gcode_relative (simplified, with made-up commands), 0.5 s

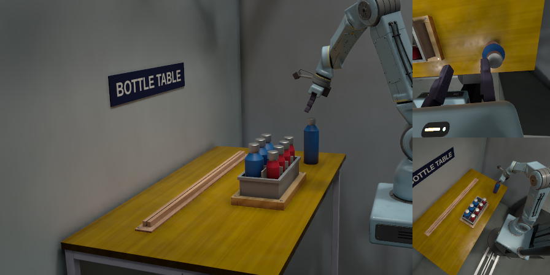R 440 -255 219, 41 4 -91, 8 -100 -1, 47. Base. Camera 89 1539 515, 38 -90 -22, -92 -38 -4

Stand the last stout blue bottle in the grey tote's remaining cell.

G91 G1 X-3.7 Y-38.7 Z-11.9 A-0.4 B0.3 C-0.7 S47.2
